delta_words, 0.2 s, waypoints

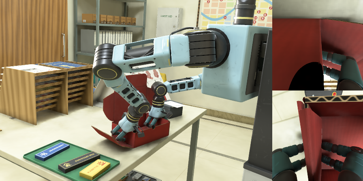R 126 516 1276, 0 100 0, -73 -1 -68, 14, tips 19 -16 107, 19 14 104, -19 15 106, -19 -15 107. L -43 500 1128, -33 88 35, -73 0 -68, 0, tips 19 6 108, 19 -7 107, -19 -6 107, -19 7 107. Base. Camera 516, 1 23 97, 100 -5 0

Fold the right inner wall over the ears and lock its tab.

R right 1 down 1 near 1 tipleft 1 close 14t500508497i500491495m500489495r500511495 L right 1 tipaway 0t500490493i500515487m500516482r500484485 B500500500
